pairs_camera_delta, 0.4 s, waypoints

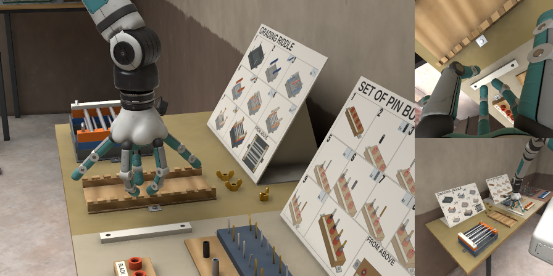R -121 84 1265, 1 94 33, 25 32 -91, 33, tips 0 -25 147, 113 -36 129, 14 20 146, -14 20 146, -113 -37 129. Base. Camera 578, -1 -94 -33

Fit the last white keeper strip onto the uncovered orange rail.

position x=+13 y=+38 z=-38 rotation rx=-0.4 ry=-0.1 rz=-0.3 thumb thumb_x=+0 thumb_y=+0 thumb_z=+0 index index_x=+1 index_y=+0 index_z=-1 middle middle_x=-1 middle_y=+0 middle_z=+0 ring ring_x=+0 ring_y=+0 ring_z=+0 little little_x=+0 little_y=-1 little_z=+0 | base forward=+0 left=+0 turn_left=+0.0
